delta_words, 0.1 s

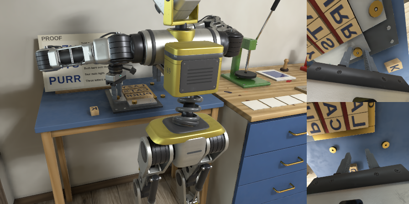R 23 414 1257, 1 100 0, -40 0 92, 41. L -172 452 1084, 0 100 0, -39 0 -92, 34. Base. Camera 490, 1 41 91, 100 -1 0

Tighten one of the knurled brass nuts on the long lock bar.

L down 1 B500500500
